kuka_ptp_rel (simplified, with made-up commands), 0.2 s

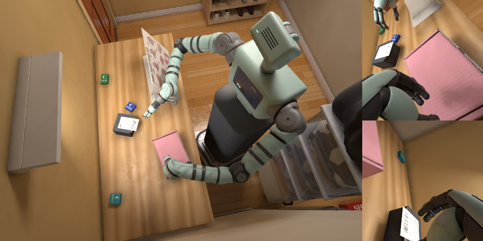R joints 30 54 -46 113 25 -65 57, 511 -240 148, 41 -24 -88, 86 42 29, 44, tips 13 11 104, 18 68 105, 3 67 105. L joints 59 25 -44 63 101 -95 -20, 537 94 143, -2 24 -97, -10 97 24, 26, tips 13 -20 104, 18 -59 105, 3 -59 105. Torso joints 389. Base. Camera 575 314 1300, -17 -34 -93, -87 49 -2

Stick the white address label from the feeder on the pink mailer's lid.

R: PTP_REL {A1 2.75, A2 -6.16, A3 3.15, A4 -5.41, A5 7.42, A6 -11.39, A7 -19.14}
R: GRIP(44.5)
L: PTP_REL {A1 -0.06, A2 -0.01, A3 -0.01, A4 0.00, A5 -0.05, A6 0.05, A7 -0.04}
L: GRIP(27.0)
